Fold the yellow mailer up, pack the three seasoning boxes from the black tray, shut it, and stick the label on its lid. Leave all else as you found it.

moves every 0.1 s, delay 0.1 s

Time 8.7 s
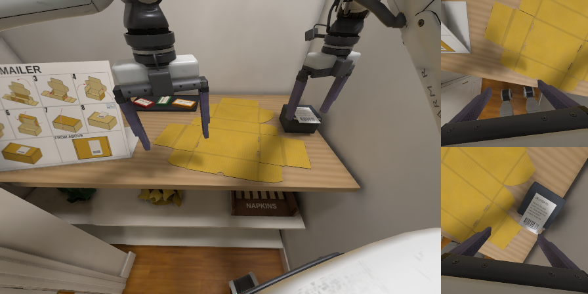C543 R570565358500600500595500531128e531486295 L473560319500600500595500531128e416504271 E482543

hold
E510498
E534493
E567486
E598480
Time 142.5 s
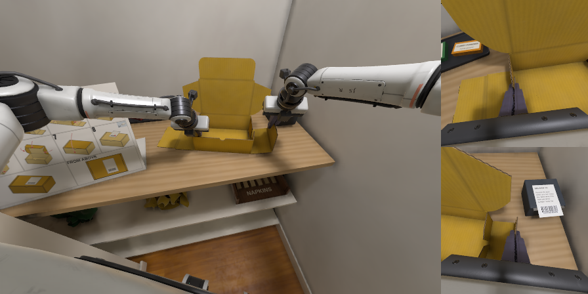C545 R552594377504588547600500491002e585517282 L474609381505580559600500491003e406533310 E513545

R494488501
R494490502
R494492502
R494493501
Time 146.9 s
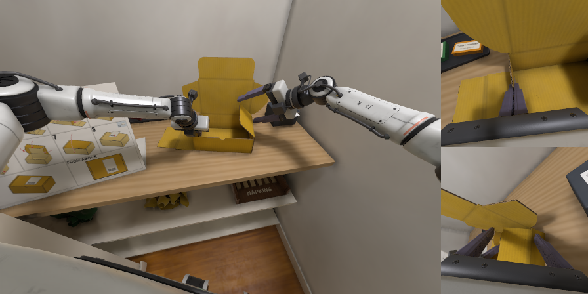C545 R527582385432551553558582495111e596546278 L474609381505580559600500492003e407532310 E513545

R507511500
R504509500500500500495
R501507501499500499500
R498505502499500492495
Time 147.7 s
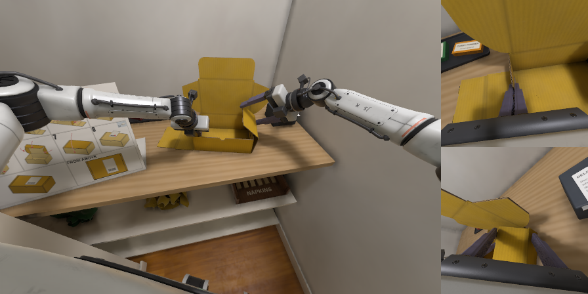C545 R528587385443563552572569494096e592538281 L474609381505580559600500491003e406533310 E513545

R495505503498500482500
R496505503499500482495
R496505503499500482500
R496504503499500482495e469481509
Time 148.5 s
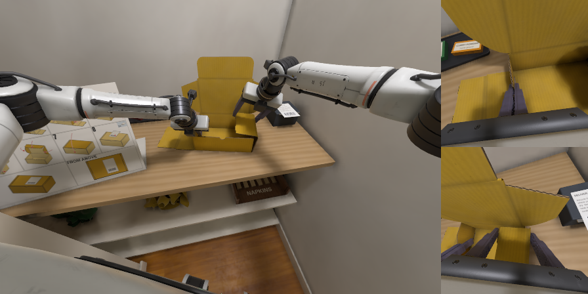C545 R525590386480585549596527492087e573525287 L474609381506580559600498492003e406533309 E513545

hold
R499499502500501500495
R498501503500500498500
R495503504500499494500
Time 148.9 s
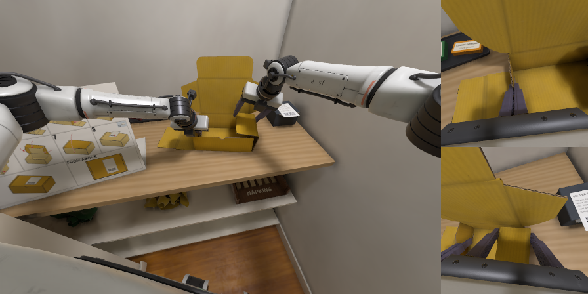C545 R525590386481585549596526493086e572525287 L474609381506580559600498492003e406533309 E513545

R493504505500499491500
R492504506500499489505
R494507506500499489500
R497511505500499488500
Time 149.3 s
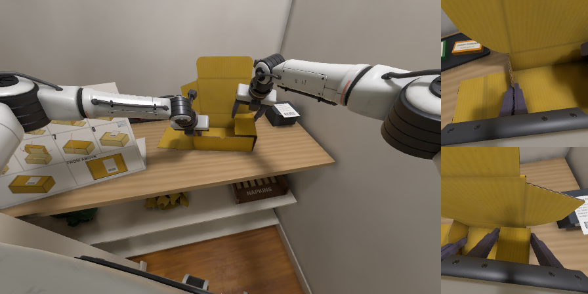C545 R523592387493588547599511494085e560526289 L474609382505580559600499493003e407533310 E513545

R500511504503500490500
R502510504509500495505
R504510503513500499500
R504512502513501501500
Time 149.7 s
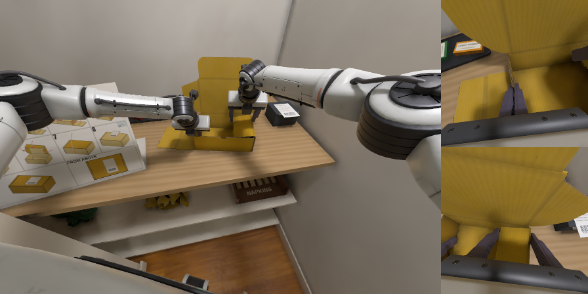C545 R523595388504583555600498495084e561523289 L474609382503580559600501494003e408533310 E513545

R503514501513501501500e516495498
R504514501513501500505e514502499
R505513502512501501500e515508499
R504512502513500501505e516514500
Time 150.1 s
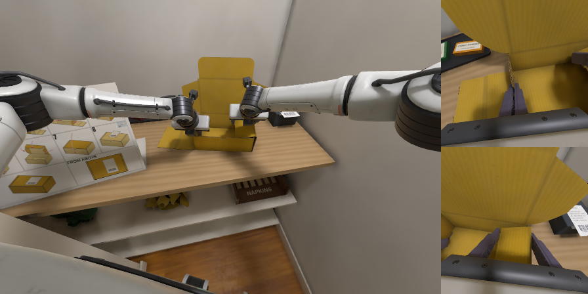C545 R525599388505570571600499495081e567522288 L474609382504580559600500493003e407533310 E513545

R504510502510500500505e511514501
R503508501504500501505
R504505501501500501505
R504503501500501500505
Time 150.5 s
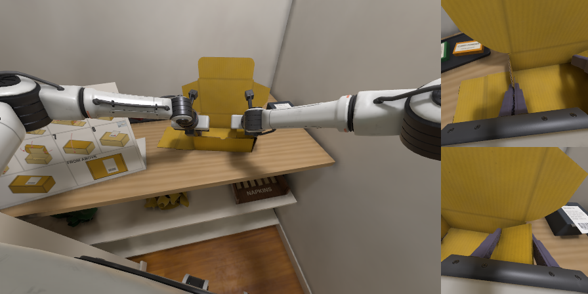C545 R526601389503561579600501495075e571526288 L474609382504580560600500492003e407532310 E513545

R504503501500501499505
R503501501500501499505
hold
R503500502500501500505
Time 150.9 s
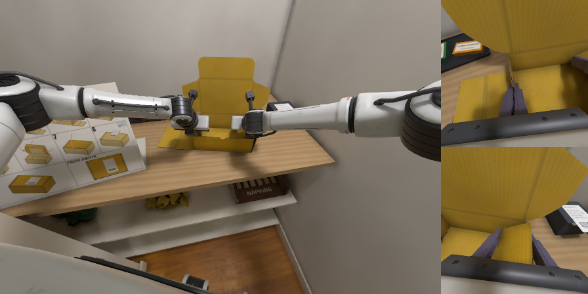C545 R526602388504561579600500495071e571526288 L474609382505580559600500492003e407533310 E513545

R503501502500501500504
R501503500501502500500
R498506498502503500504
R499509498
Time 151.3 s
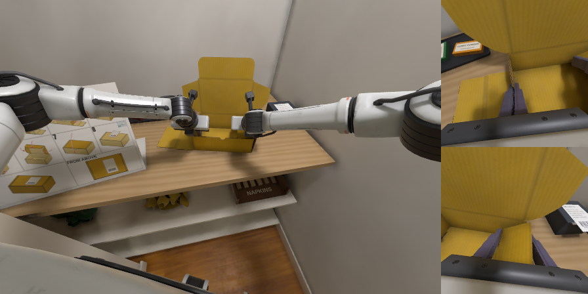C545 R526602388505561579600500494069e570527288 L474609382505580559600500492003e407533310 E513545

R502511499501502500504
R505509500500501500504
R506503500500500500504
R506502501500500500504
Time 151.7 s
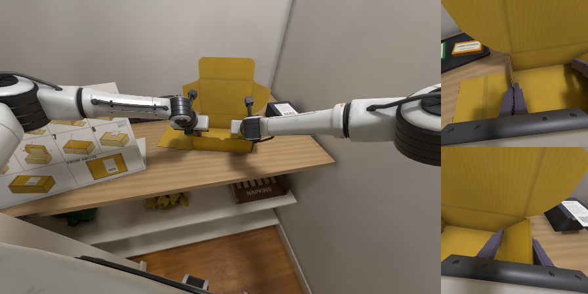C545 R527605387506561579600500492060e571528288 L474609381505580559600500491003e407533310 E513545

R505502502501500500504
R504501502501500500504
R504501502502501499504
R503501502502501499504
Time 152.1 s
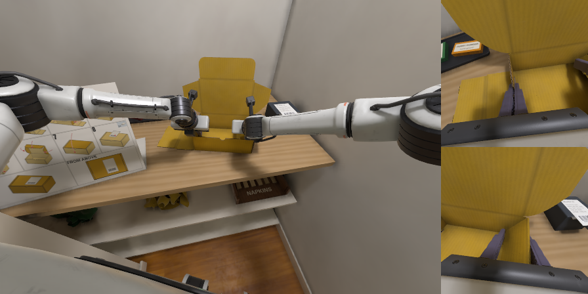C545 R528605387506561579600500493050e571528288 L474609381505580559600500491003e407533310 E513545

R502501502501500500504
R500501501501500500504
R499501501501500500504
R499502501500500500490
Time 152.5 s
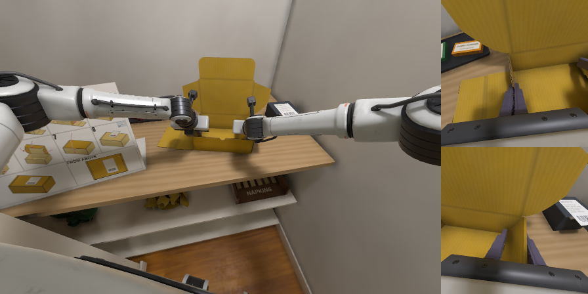C545 R528605387507560579600500492039e571528288 L474609381505580559600500491003e406533310 E513545

R499504500496499500490
R498506498491499501490
R498507498491499501490
R497505499496499501494
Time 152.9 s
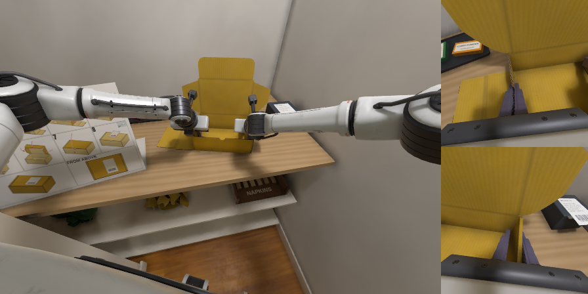C545 R530606387506566575600500492022e571527288 L474609381505580559600500491003e406533310 E513545

R498505499
R498505499499499500490
R499504499499500500490
R496504499499499501495
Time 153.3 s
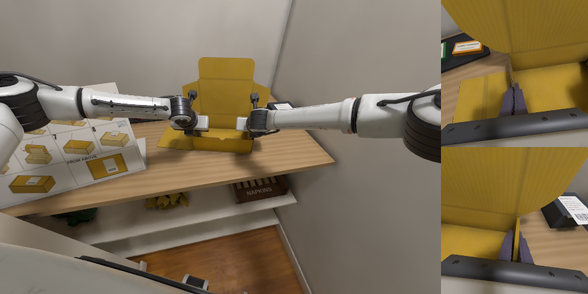C545 R532606387506567574600499492010e572527288 L474609382505580559600500491003e406533310 E513545

R497503499499499501495
R498503499
hold
R498503499
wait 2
R499504499502500499508
R499505499506500497500
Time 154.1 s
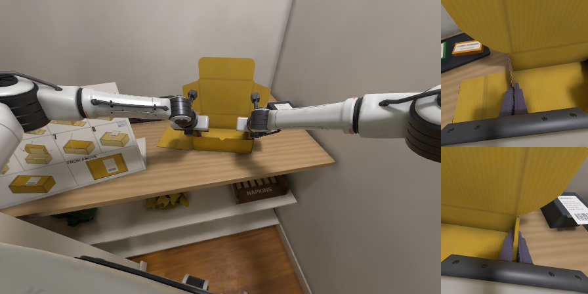C545 R532606387506567574600500492008e573527288 L474609381505580559600500491003e406533309 E513545

R499507499510500495500
R499508500512500494500
R499508499508500495500
R498509499504501497508
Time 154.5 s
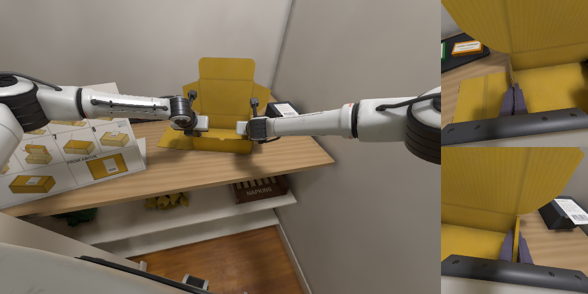C545 R532606387508560579600497492010e573527288 L474609382506580559600500491003e406533310 E513545

R498510499504501497500
hold
hold
hold
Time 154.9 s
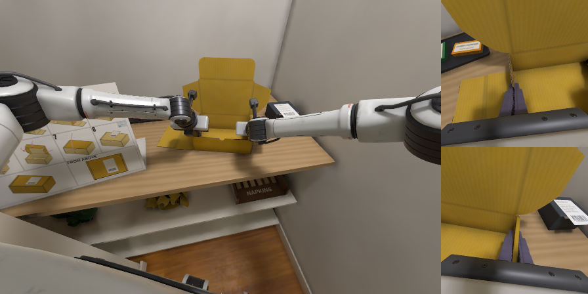C545 R532606387509560580600497492010e573528288 L474609382506580559600500491003e406533310 E513545

R498513499
R498517499
R498521499
R498524499
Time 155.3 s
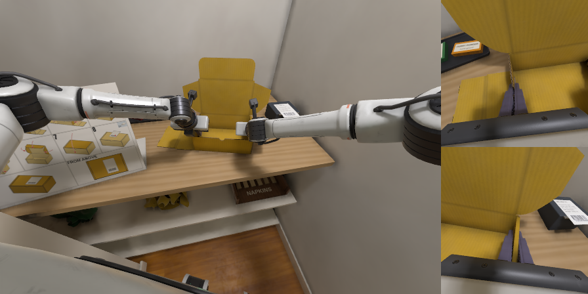C545 R532606387509560580600497491011e572528288 L474609382506580559600500491003e406533310 E513545

hold
R498523499
hold
hold
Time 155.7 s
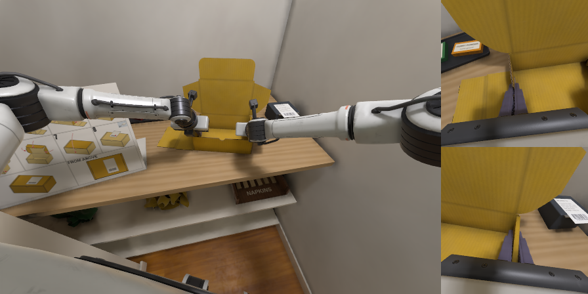C545 R532607387509560579600497491010e572529289 L474609382506580559600500491003e407533310 E513545

R498522499504500497510
R498522499505500497506
hold
hold
hold
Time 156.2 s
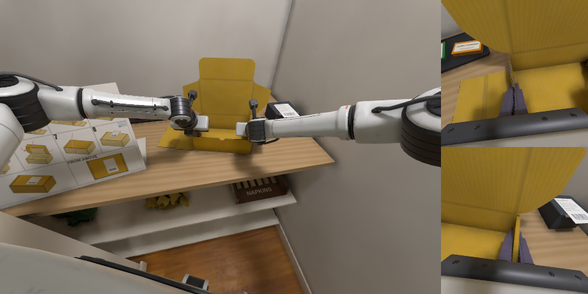C545 R532607387509561579600496492016e572528289 L474609382506580559600500491003e406533310 E513545

hold
hold
hold
R500520499505502499500
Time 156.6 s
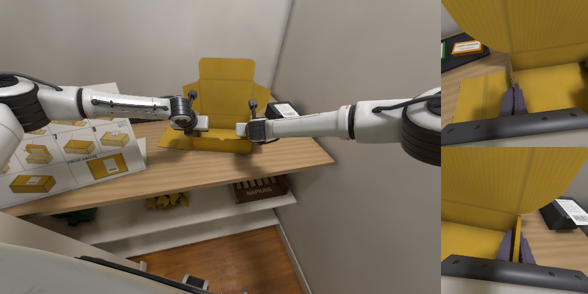C545 R532607387508561579600496493016e572528288 L474609382506580559600500491003e406533310 E513545

R499513499505502500500
R500504498506502501500
R499495498506502502500
R500488499506502501500
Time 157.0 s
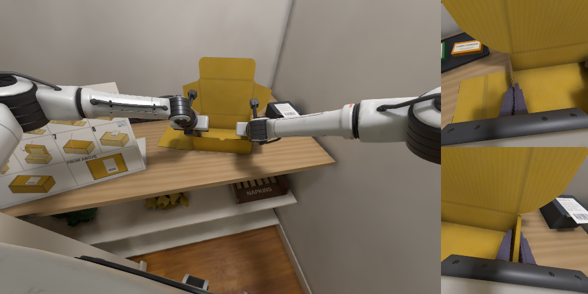C545 R532606385507561579600499492016e574527287 L474609381506580559600500490003e406532309 E513545

R500489502
R500496503503500500500
hold
R500501501
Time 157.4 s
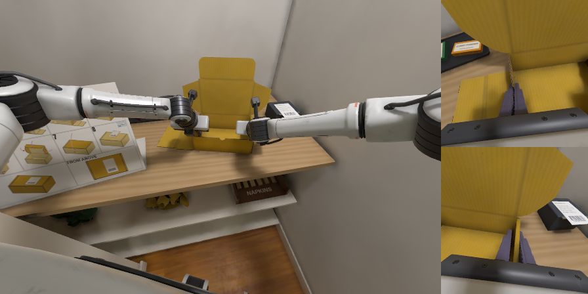C545 R531603386507558581600500491016e575526287 L474609381506580559600500491003e406532309 E513545

R500501501501500500484 L499510498497500501522
R500503501
R500504501
L499507498
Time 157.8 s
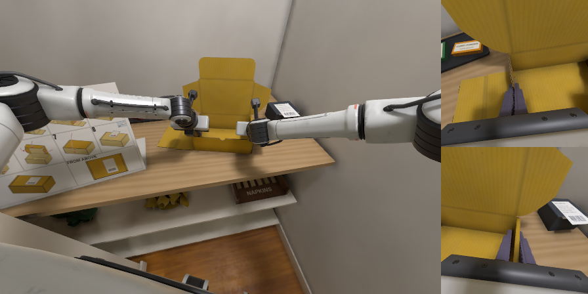C545 R532603386507557582600500491013e575527287 L475609381506581559600500491017e407532310 E513545

L498505498
R500502500 L496501499
L497496499
L499482500
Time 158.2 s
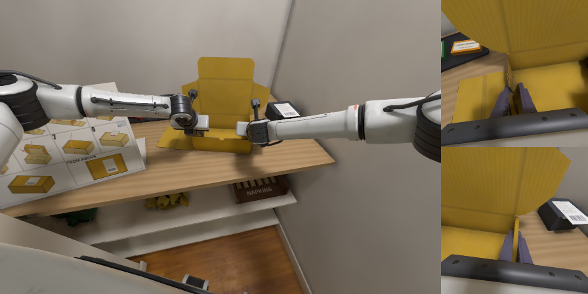C545 R532603385507557582600500492009e575527287 L474608380505582557600500491025e406532309 E513545

L500469500
L500464500e496483496
L501463500e498480496
L500463500
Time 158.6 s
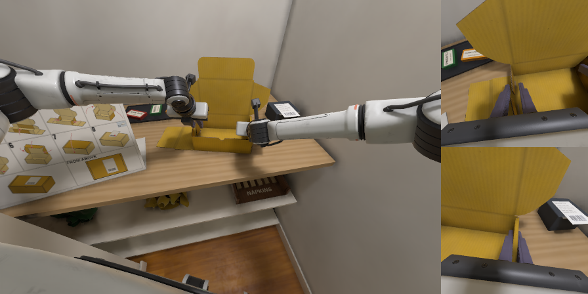C545 R532603385507557582600500491009e575527287 L474593380505582557600500491025e405525308 E513545

L500466500
L500480501
L500494501
hold
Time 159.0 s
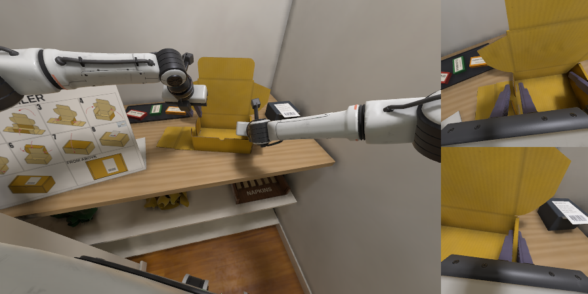C545 R532603385507557582600500491009e575527287 L474583380505582557600500491025e405521307 E513545

hold
R514502501499501500500
R527502502500502500500
R534502502
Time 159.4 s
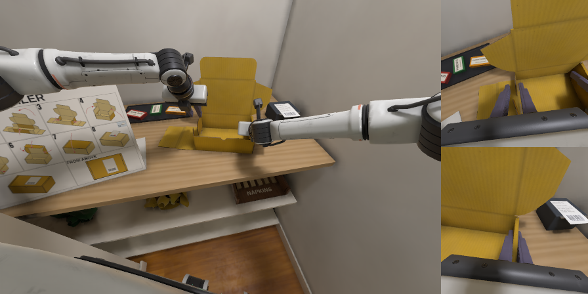C545 R537603386508557582600500490009e579527286 L474584380505582557600500491025e405521307 E513545

R534501502499502500500
R533501502499502500500
R531501501500502500500e520505493
R519502501e515506494
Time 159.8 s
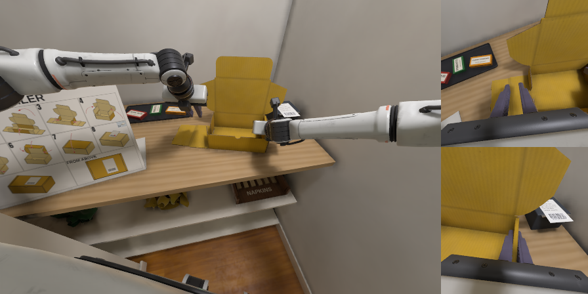C545 R551603386509557582599500488009e587527283 L474584380505582557600500491025e405521307 E513545

R507502501e504504499
Re500504501
hold
hold
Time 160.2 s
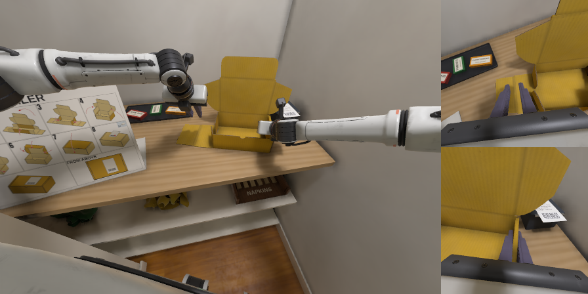C545 R552603386510557582599500488009e589528282 L474584380505582557600500491025e405521307 E513545

hold
R500502500 L482507506504501500475
L464515511507503500500
L457519512501504499500e469512483
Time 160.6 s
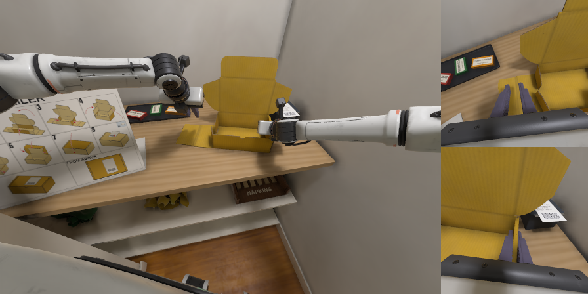C545 R552603386510557582599500488009e589528282 L466587383506579561599501489025e398524304 E513545

L460518512493504498500e479507487
L462517513488501500500e492504495
L465516511488499502500e501502501
L478510507492499502500
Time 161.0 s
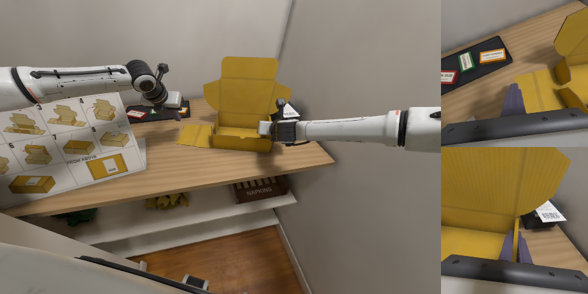C545 R553603386510557582599500488009e589528282 L449595388508587549599499487000e393527300 E513545

L490503504497499502500
L497501501
hold
L500500500500500500500
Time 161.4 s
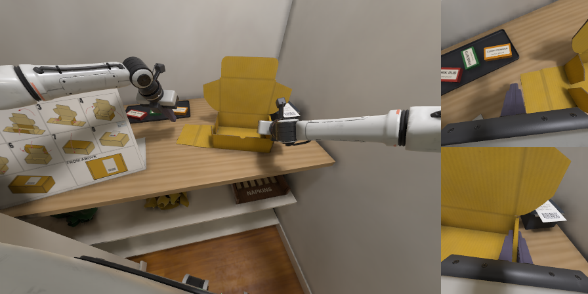C545 R553603386510557582599500488009e589528282 L447595389506588547599500487000e394527301 E513545

hold
L500503501
L501515501
L503528500
L504534499
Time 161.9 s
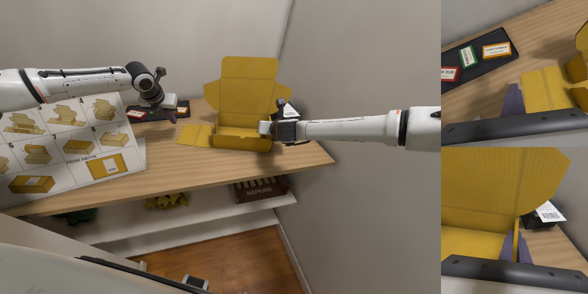C545 R553603386510557582599500488009e589528282 L447602389506588547599500487000e394529302 E513545

L504532499
L504519499
L505506499
L506501499
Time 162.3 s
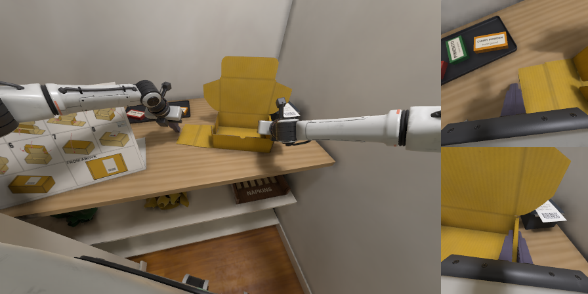C545 R553603386510557582599500488009e589528282 L449610388506588547599500487000e396533303 E513545

L507500499
L506496500
L503490500
L505485500e501492500
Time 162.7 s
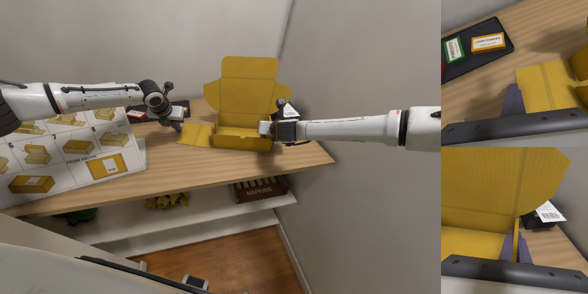C545 R553603386510557582599500488009e589528282 L451608388506588547599500487000e396532303 E513545

L506483500e502489500
L510481499
L513480499
L516481498
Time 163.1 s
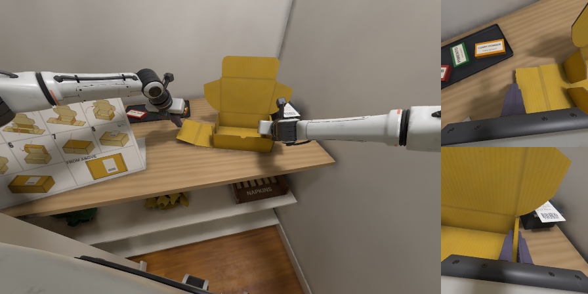C545 R553603386510557582599500488009e589528282 L453600388505588547599501488000e398527304 E513545

L518485498
L521492500
L524498501
L529503502
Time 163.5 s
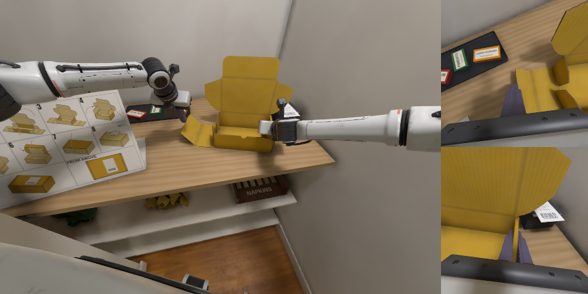C545 R554603387511557582599500487009e589528282 L460594388505588547599501488000e402525306 E513545

L536508502
L536511502
L532515502498500499540e524503510
L517498503499500493540e505498502
